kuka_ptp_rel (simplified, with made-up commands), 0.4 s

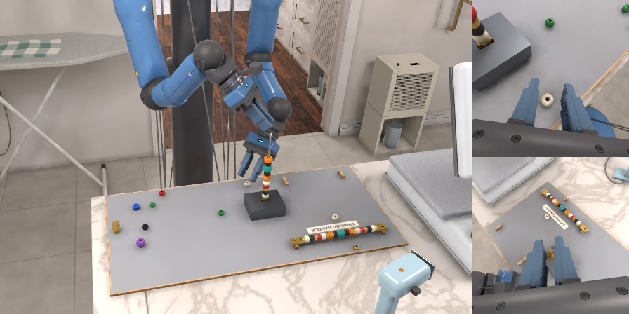R joints -26 15 121 22 -96 159, 500 84 293, 37 60 -71, 85 -53 0, 15. L joints -5 -23 114 35 -61 126, 392 77 49, 45 -54 -71, -77 -64 0, 32. Torso joints 801. Base. Camera 1511 -282 921, -79 23 -57, 25 97 3

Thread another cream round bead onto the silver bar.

R: PTP_REL {A1 -1.11, A2 -0.40, A3 -3.18, A4 -0.83, A5 3.66, A6 -0.62}
R: GRIP(10.4)
L: PTP_REL {A1 -0.21, A2 0.30, A3 -3.62, A4 1.05, A5 2.80, A6 -2.09}
L: GRIP(12.4)
